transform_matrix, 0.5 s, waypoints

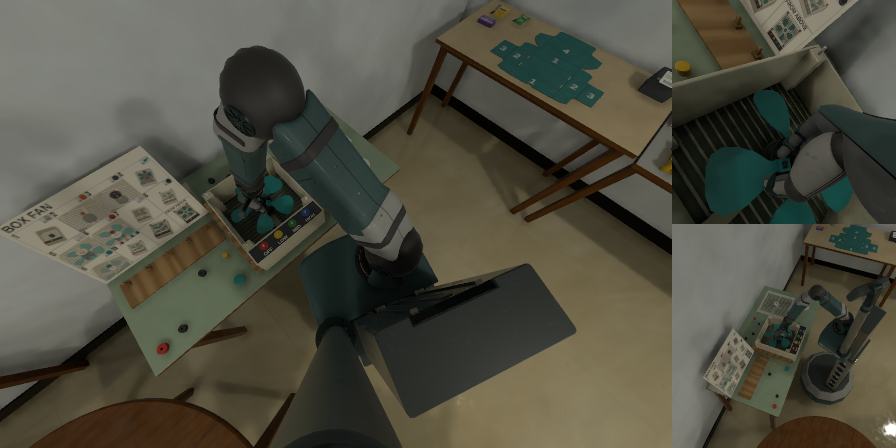R 412 282 828, -24 -19 -95, 76 57 -31, 15, tips 15 26 124, 15 68 126, 6 43 74. Base. Camera -8 152 1573, 34 -13 -93, -37 -93 0
matrix: -0.605 0.758 -0.244 0.412 0.796 0.575 -0.188 0.282 -0.002 -0.309 -0.951 0.828; gripper: 0.015; thumb: 0.015 0.026 0.124; index: 0.015 0.068 0.126; middle: 0.006 0.043 0.074
base: 0.000 0.000 0.000

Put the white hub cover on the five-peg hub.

matrix: -0.605 0.757 -0.245 0.413 0.796 0.575 -0.188 0.285 -0.001 -0.309 -0.951 0.866; gripper: 0.014; index: 0.015 0.068 0.125
